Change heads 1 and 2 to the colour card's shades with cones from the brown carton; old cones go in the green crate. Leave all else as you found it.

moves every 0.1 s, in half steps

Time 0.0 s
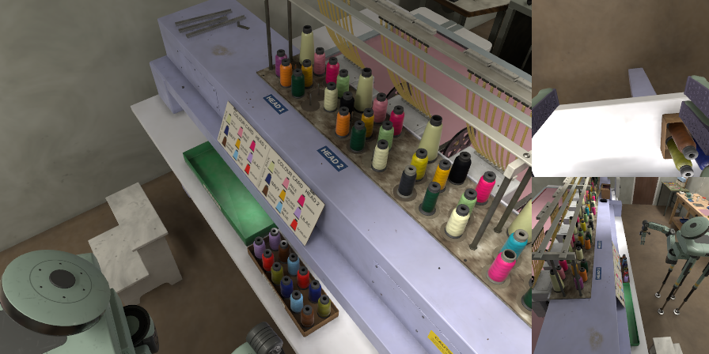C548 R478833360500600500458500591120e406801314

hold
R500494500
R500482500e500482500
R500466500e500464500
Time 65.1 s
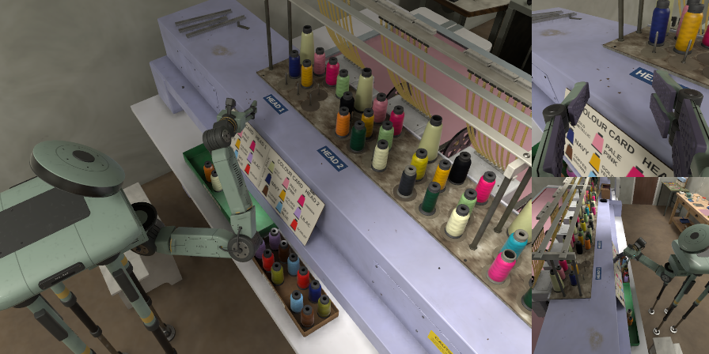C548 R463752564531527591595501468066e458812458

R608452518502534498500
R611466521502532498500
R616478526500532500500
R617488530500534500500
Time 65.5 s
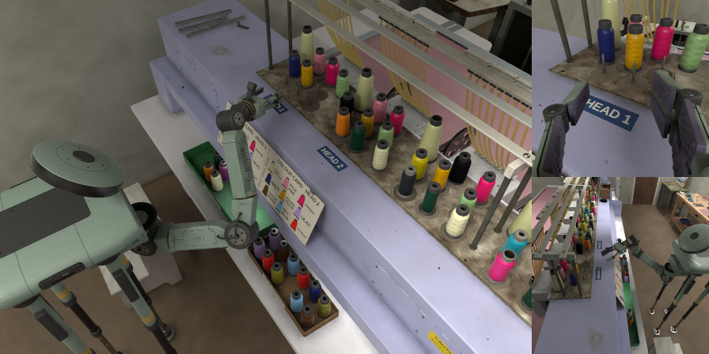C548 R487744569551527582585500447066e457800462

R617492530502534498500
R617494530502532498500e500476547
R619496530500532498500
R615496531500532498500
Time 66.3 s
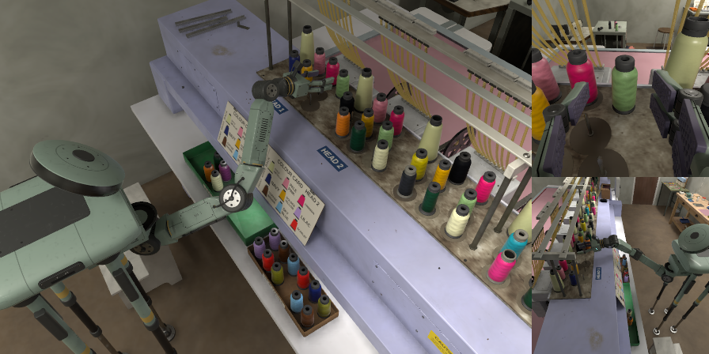C548 R532741581580527554556500417066e453785486

R528502506
hold
hold
hold
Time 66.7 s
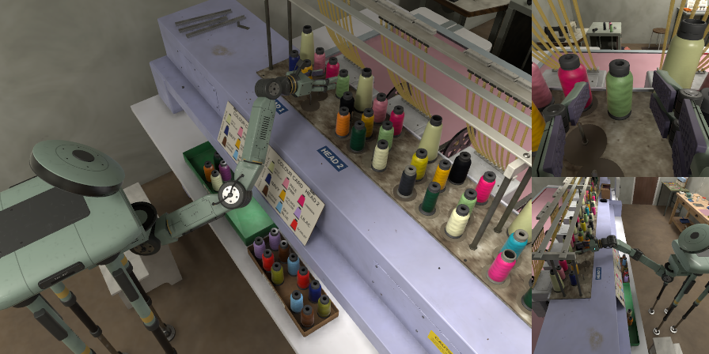C548 R534741581581526553554500416066e453784489

hold
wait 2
R502502502
hold
hold
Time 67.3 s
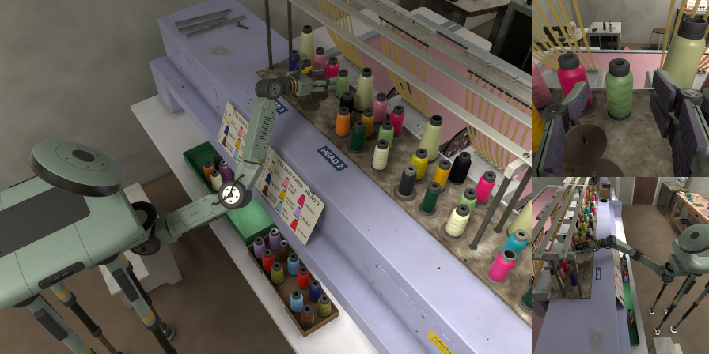C548 R534741581581526552554500416066e453785489

hold
R512506508502498498500
R528514515502494498500
R544524525503490495500
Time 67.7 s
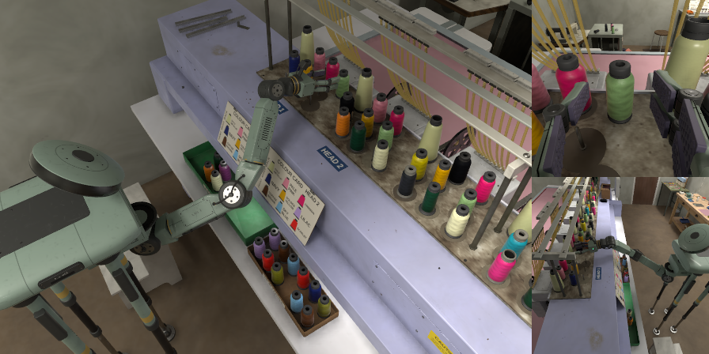C548 R537743583580525554556500417066e453786490

R551526530505486495493
R552524532503488495500
R548518533
R537512529502498498500
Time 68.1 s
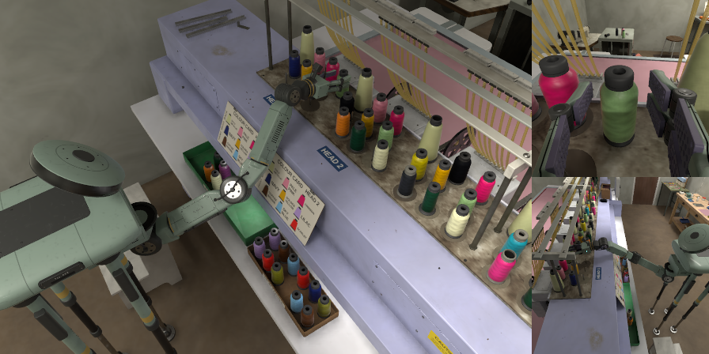C548 R548748590576522561562500422059e452788499

R527506523502498498461
R515502511
hold
R500500500
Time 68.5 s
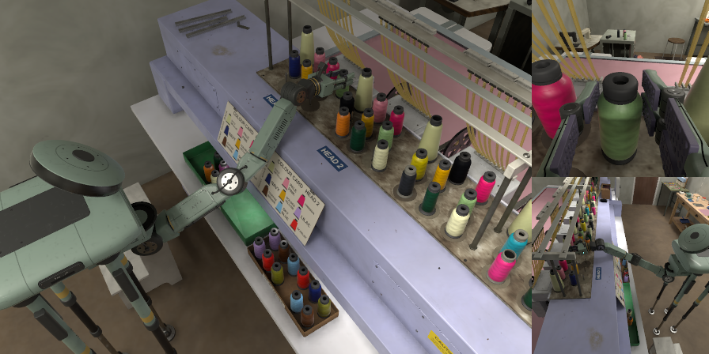C548 R552749593576521562563500422044e449786504

hold
hold
R500498500
R498482498503500497500
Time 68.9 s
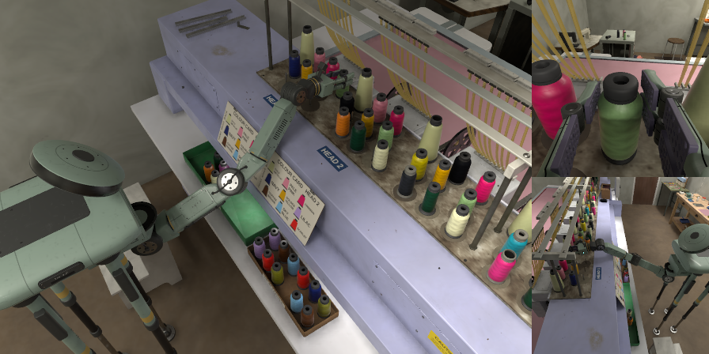C548 R552749593576521561563500422043e449786504

R493462495509500492500
R488440490511500485500
R483430485513500483500
R463440471510500488500
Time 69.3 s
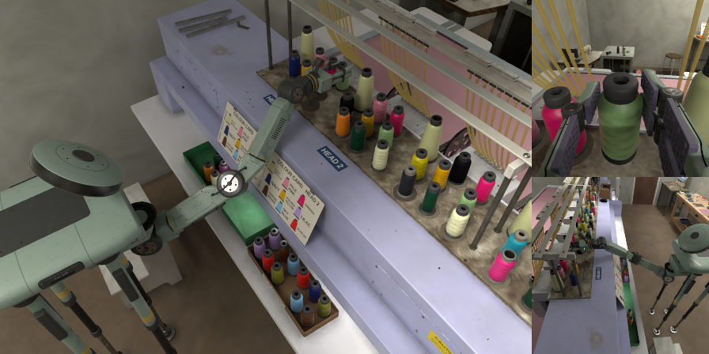C548 R549738591577509563563500422043e450785501

R441458453505500493500e527522425
R425478436
R415494428499500504500
R408500426495498507500
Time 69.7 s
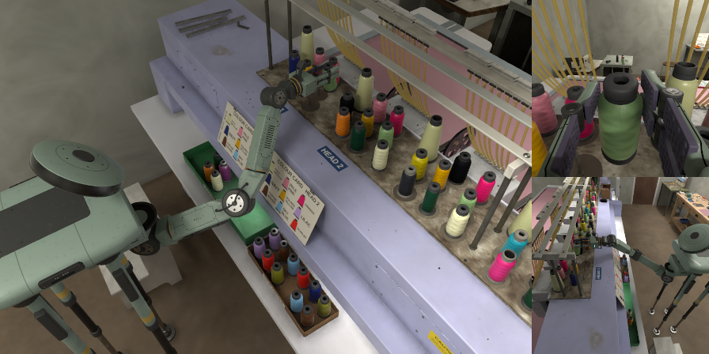C548 R534732578578506562562500422043e456790482

R406502426495498505500
R415502430495500505500
R423502437495500507500
R439500452
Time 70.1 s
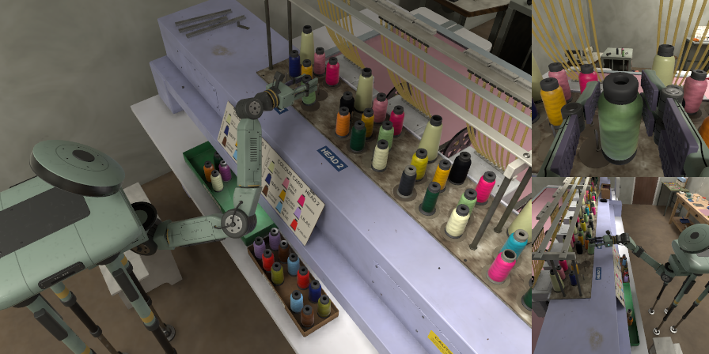C548 R515732563578510562563500422043e456792464

R460500468
R483502485498500502500
R495502495
hold
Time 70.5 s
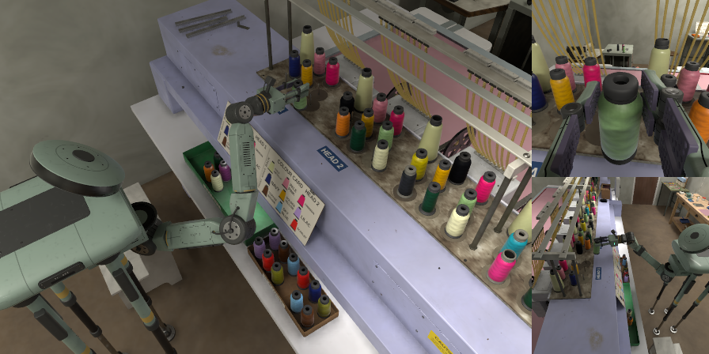C548 R509732559577512562563500422043e455792460

hold
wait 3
R500498500
hold
hold
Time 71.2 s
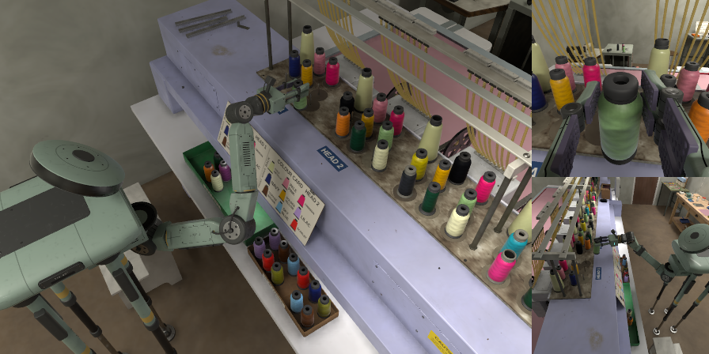C548 R509732559577512562563500422043e455791460

hold
R482502492498496500500
R459506480498492500500
R433508465500486502500
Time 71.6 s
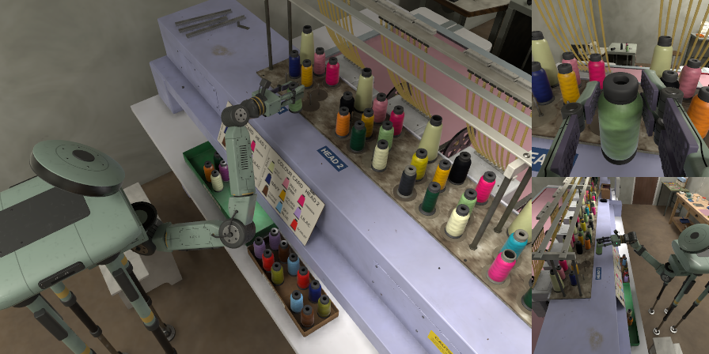C548 R503733556575512565566500425043e455792457

R411514456498482502500
R400524452498478502500
R396536453498476502500
R399550456497474503500
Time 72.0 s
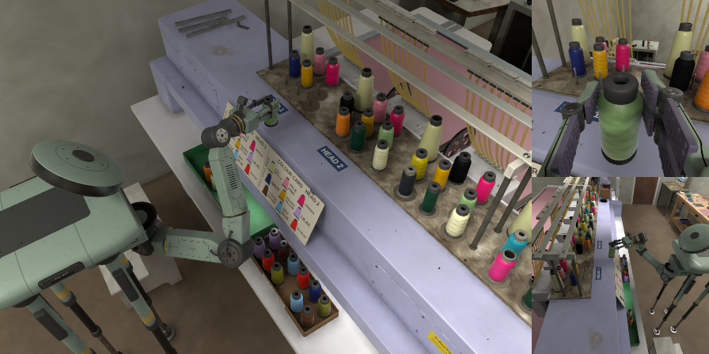C548 R481739545563513576577500436043e453800445

R404564461497472503500e496570460
R413580467497472503500e498588470
R423594476497472503500
R435604483497474503500
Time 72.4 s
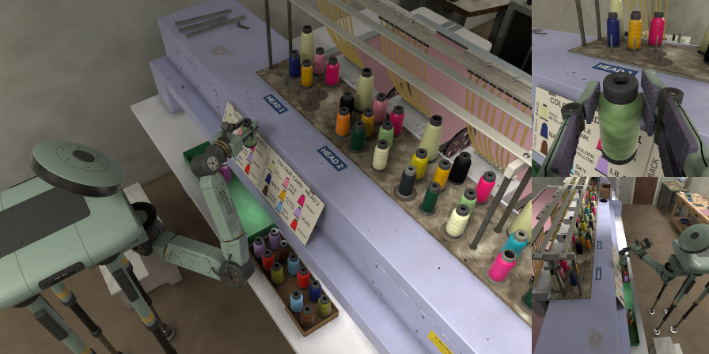C548 R463757539547515587588500452043e452819438

R444610487496476501500
R452616496496476501500
R455618501497474503500
R455620510497474503500
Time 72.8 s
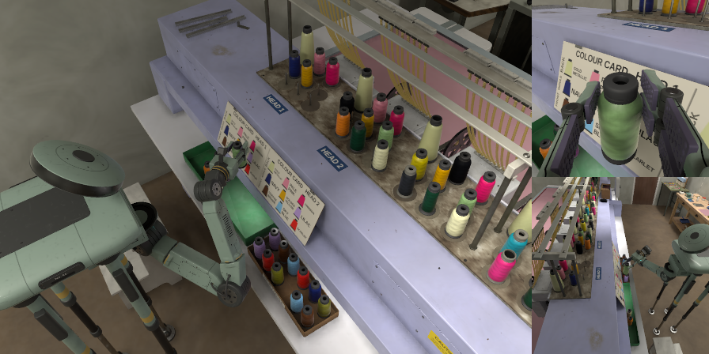C548 R452782538531517594595500469043e447845435

R456618516496476501500
R458614525496474501500
R460610531496470501500
R459610539496468501500
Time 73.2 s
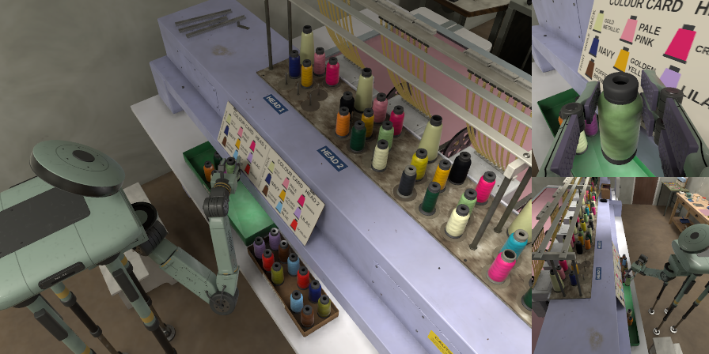C548 R443807544511518598599500489043e434872440

R461606545496470501500
R460606554496474501500
R463602557496482501500
R465602557496488501500
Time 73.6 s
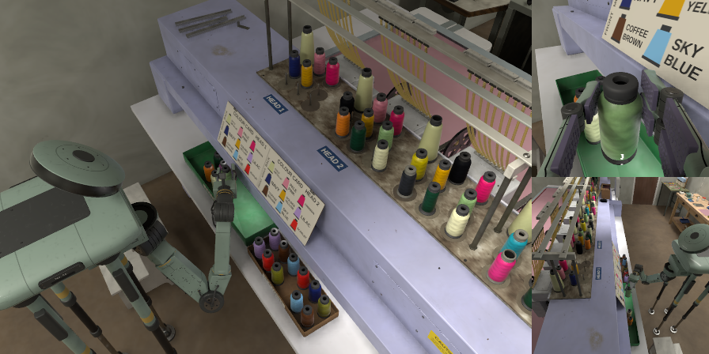C548 R435830556494520598600500506043e418892452

R470596549498494498500
R480590531498500498500
R491586514498506500500
R499570504496510501500
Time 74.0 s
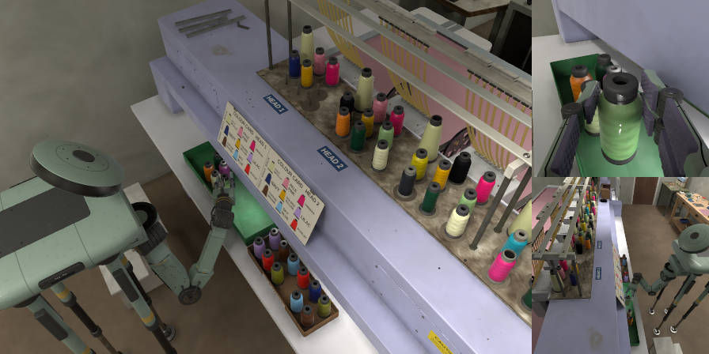C548 R431849562495519598600500505043e391907468

R500560502496510501500
R501550512498512500500e385500604
R505540532498518500500e407492573
R508526545496520501500e441492537
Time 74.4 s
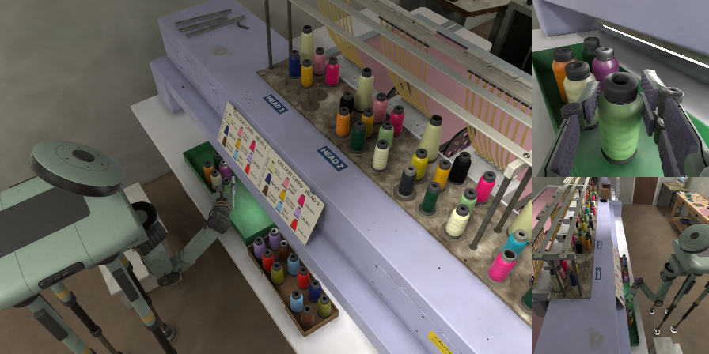C548 R432859566506520598600500494043e366908490

R511514553498520500500
R512506557500518500500
R512502557500518500500
R511504549500516500500
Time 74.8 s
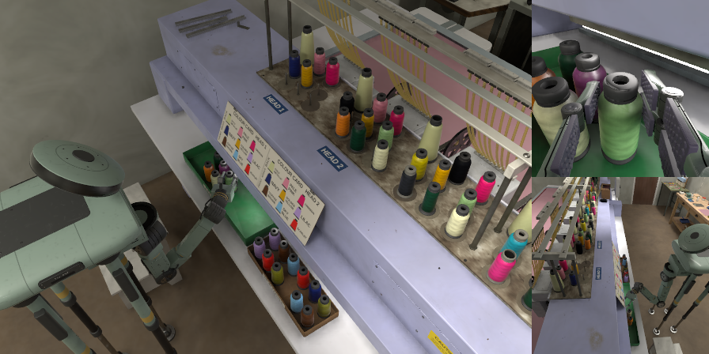C548 R434861579518521596598500481043e361908492

R507512533502512500500e471494516
R504514518502508500512e465492520
Re484496510
hold
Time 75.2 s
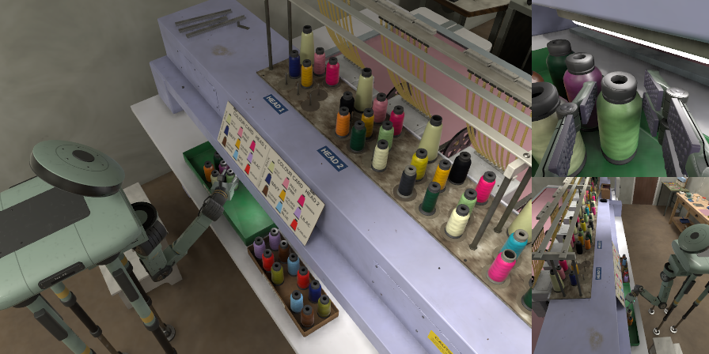C548 R435863582523521595597500477053e357907495

R500500500
hold
hold
hold
R496496482500496500500
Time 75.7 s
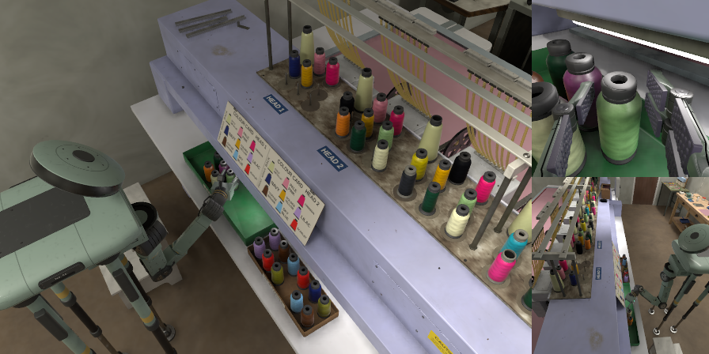C548 R435863582522521595597500477055e356907495

R492490463500492500500
R486480446500484500500
R482472436500474500500
R481466439500468500500
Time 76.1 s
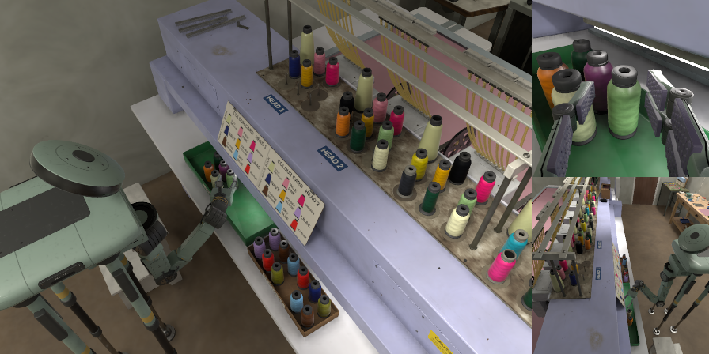C548 R432858570509521597600500491055e362908491

R482462445500468500500
R493450448498474500500
R504438454498482500500e639482394
R515424456500486500500e639462405
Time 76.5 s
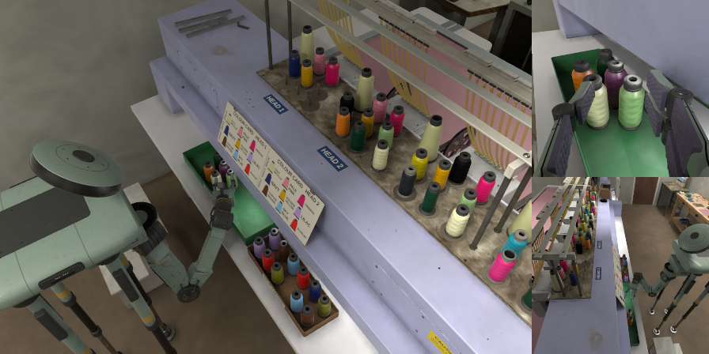C548 R431846559493522597600500508055e389908471

R524406458
R532394456
R531388454500504502500
R532392456500512502500
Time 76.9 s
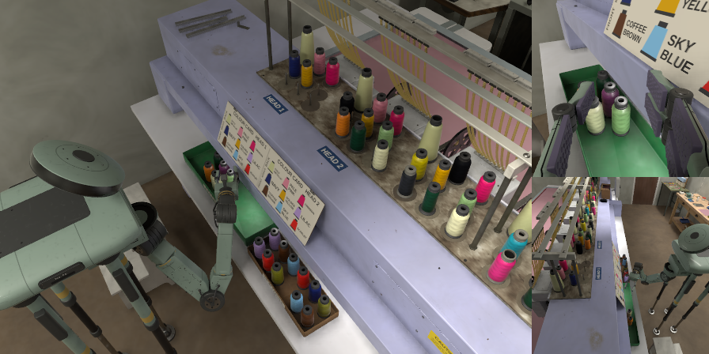C548 R437824549493523597600500507055e419892453

R536392459502518500500
R543392460502522500511
R547392463500524500500
R550394467500524500500
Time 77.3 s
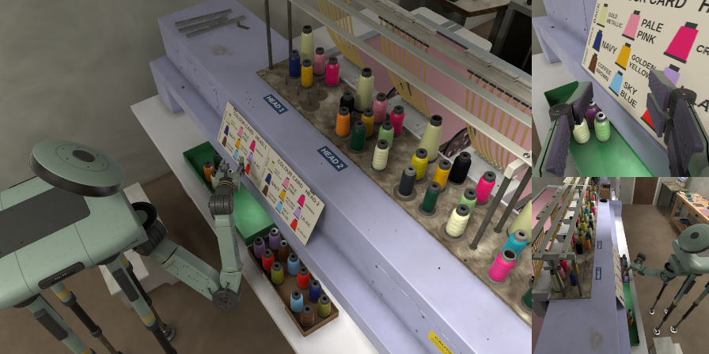C548 R447801541509524597600500491062e437870443

R553396468502524500500
R555394470502526500500
R555398472500526500500
R559398471500526500500
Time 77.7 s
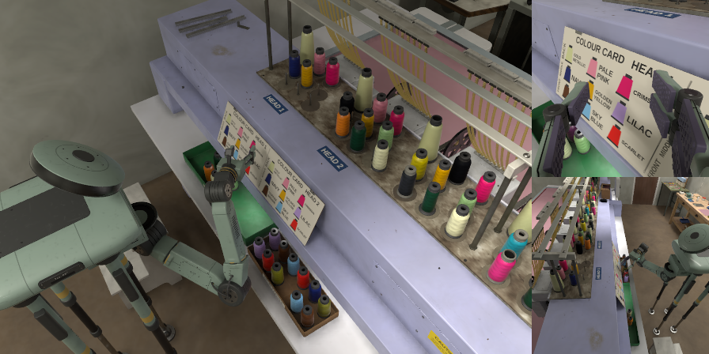C548 R459779535527524593596500472066e447846436

R562402472502526500500
R566406476502528500500
R575410478500530500500
R586418482500530500500
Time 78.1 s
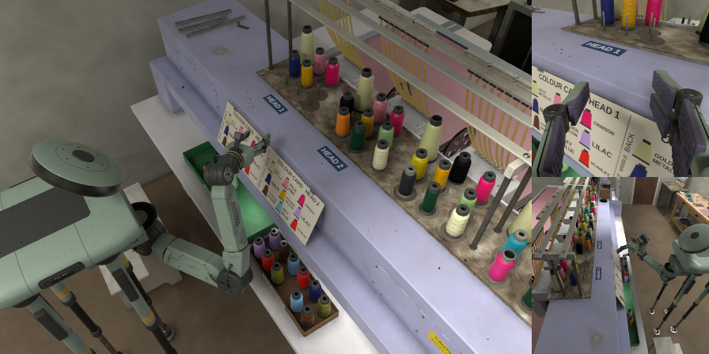C548 R474758530545525586588500453066e450825433

R593430486500532500500
R600442491500532500500e505436515
R605452496500532498500
R613464500500532498500
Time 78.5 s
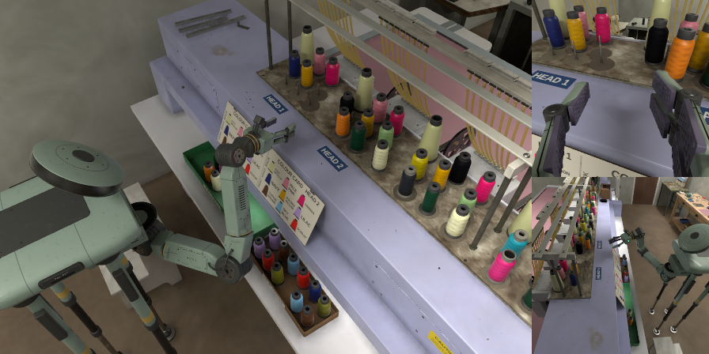C548 R497746528564526573575500434066e451809436

R615476504500532500500
R616482506502532500500
R612488507502530500500
R596490508500524498500
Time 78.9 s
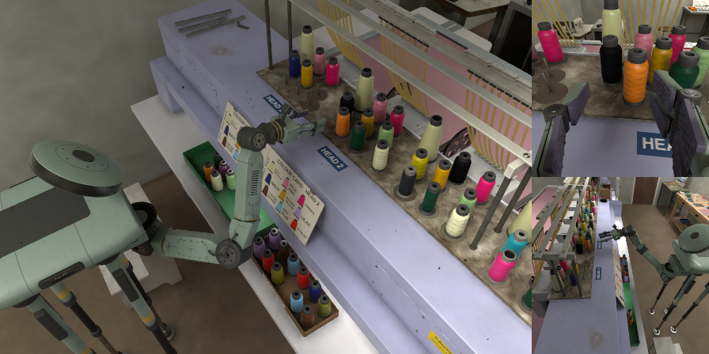C548 R521742529577526557559501420066e452799443

R569494506500518498500
R540498504500512498500
R517502503
R504502501
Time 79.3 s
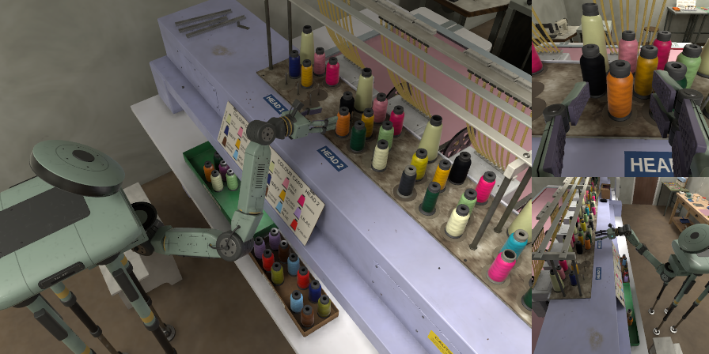C548 R528741530581526552554500416066e453796448

hold
hold
R512508510
R526516517
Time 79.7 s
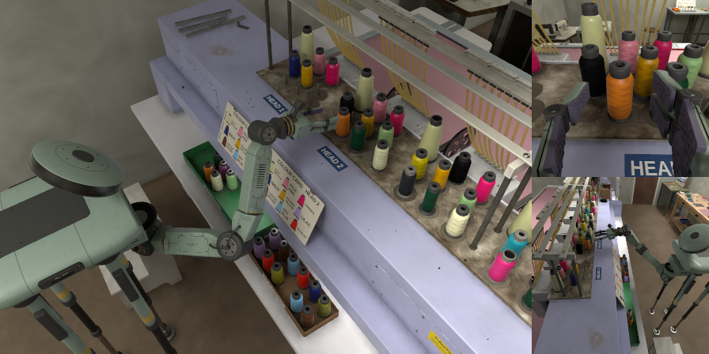C548 R530742531581526552554500416066e453796448

R542524526
R551526530500500500493e514512536
R550524532
R546520531
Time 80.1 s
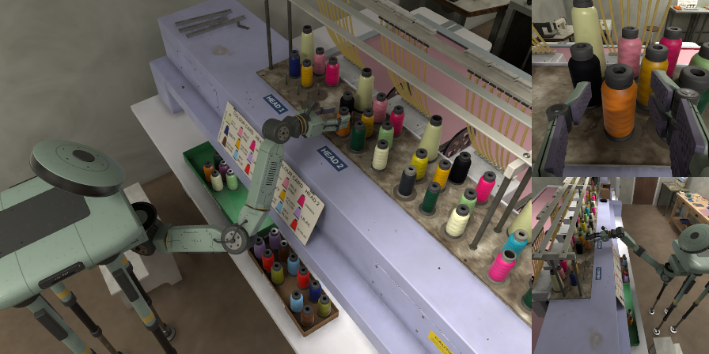C548 R541748538581526552554500416059e456798455

R538514525
R529510518
R514504509
R505500503
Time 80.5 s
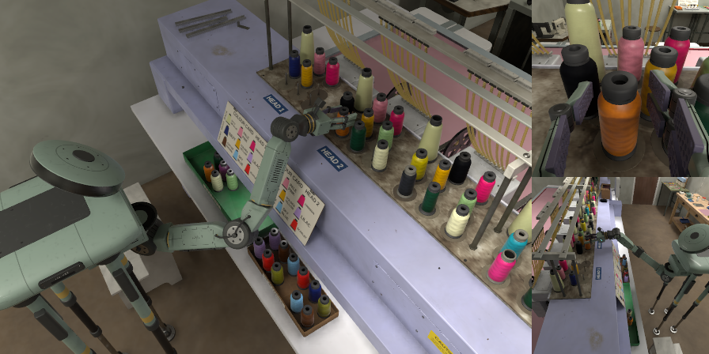C548 R546749541581526552554500416059e457798460

hold
R500500498500500500461
hold
hold
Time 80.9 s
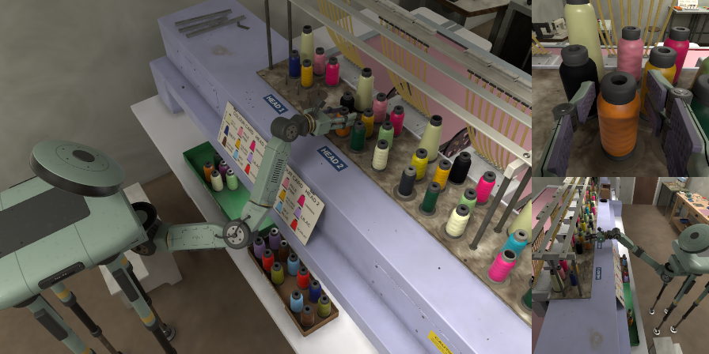C548 R546749541581526552554500416050e457798460

hold
hold
hold
hold
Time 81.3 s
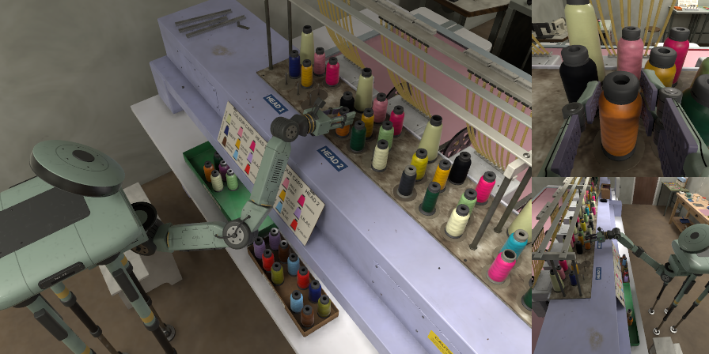C548 R546749541581526552554500416041e457798460

hold
R500498500
R498484500502500498500
R498466498503500495500
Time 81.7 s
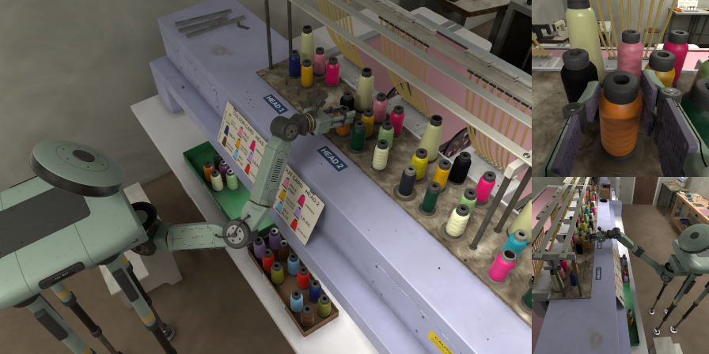C548 R546747541582525552554500416041e456797460

R495446497505500493500
R490434494505500493500
R474436485505502493500
R453446473
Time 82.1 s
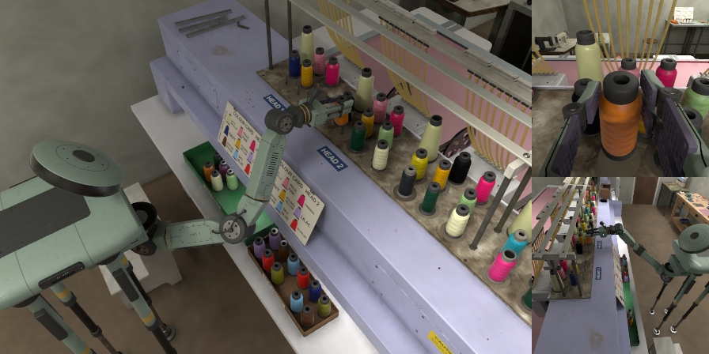C548 R542734538583519552553500415041e455791461

R438470460500500500500
R431490455499498504500
R443500461497500505500
R462502475e495506478
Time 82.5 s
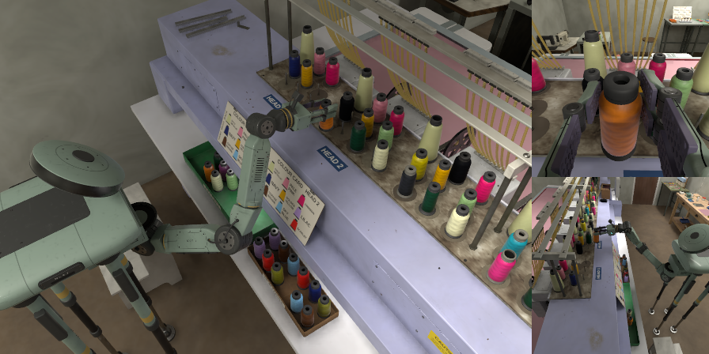C548 R529731530583521552553500415041e452791451

R481502490e501508494
Re500502498
hold
hold
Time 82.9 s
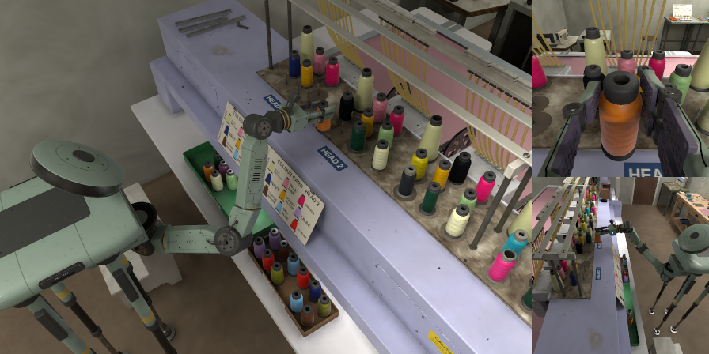C548 R527731529583521552553500415041e452791450

R482502500500494500500
R457504499500490500500
R427508495500484502500
R403512496498478502500
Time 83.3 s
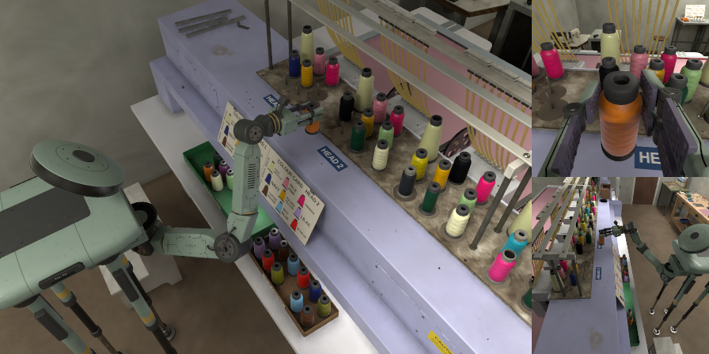C548 R515733529578521559561500420041e452794446

R389516497498474502500
R383520499498474502500
R386530502498472502500e499538476
R387540506498470502500e505552485
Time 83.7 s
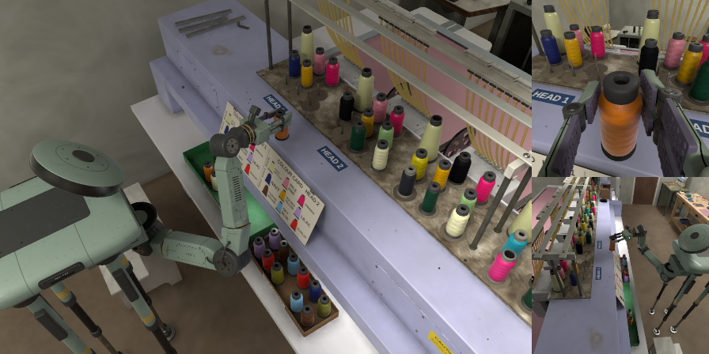C548 R490738528565522573575500434041e450801438

R394552512498468502500e506556490
R396564518498468500500
R405576523498468500500
R416584526498470502500
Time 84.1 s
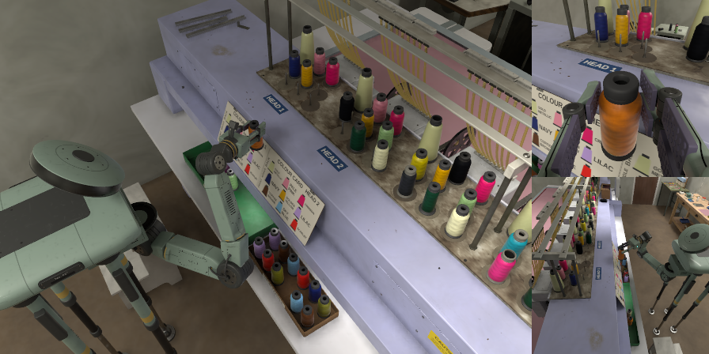C548 R469752532547522585588500452041e451815436

R427592530498470502500
R433596533497470503500
R438600534496472501500
R440600535498472500500e491598524
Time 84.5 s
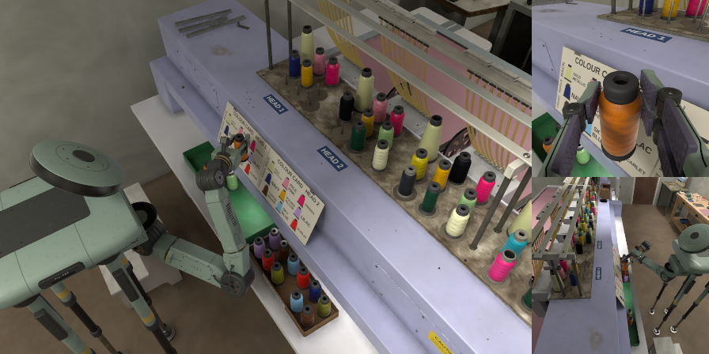C548 R455773539529524593596499471041e451834438

R442604537498472500500e486608530
R445604538498472502500
R449600538498472502500
R449604540498472500500
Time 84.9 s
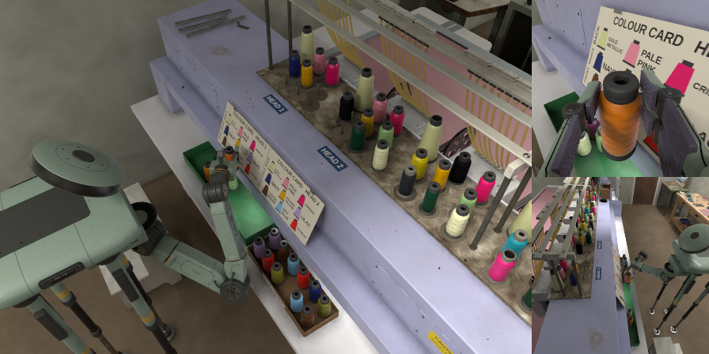C548 R443796547509524597600500491041e446857444

R454604543498474500500
R456604544498474500500
R461606545498472500500
R465604544498474498500
